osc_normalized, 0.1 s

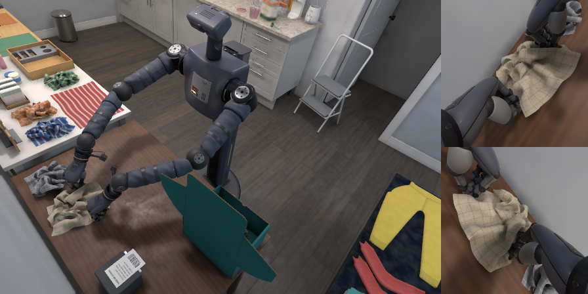R 732 -105 14, 2 -5 -100, 93 37 0, 0, tips 13 49 122, 22 47 125, 4 48 125, -13 47 122, -28 49 109. L 730 72 14, 1 0 -100, -90 43 -1, 0, tips 16 -36 122, 21 -48 125, 5 -40 122, -12 -47 122, -28 -49 109. Base. Camera 868 768 1057, -55 -44 -71, -70 71 11

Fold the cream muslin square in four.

[0.000, 0.000, 0.000, 0.000, 0.000, 0.000, 1.00, 0.000, 0.000, 0.000, 0.000, 0.000, 0.000, 0.000, 0.000, 0.000, 0.000, 0.000, 0.000, 0.000, 0.000, 0.000, 0.000, 0.000, 0.000, 0.000, 0.000, 0.000, 1.00, 0.000, 0.000, 0.000, 0.000, 0.000, 0.000, 0.000, 0.000, 0.000, 0.000, 0.000, 0.000, 0.000, 0.000, 0.000, 0.000, 0.000, 0.000]
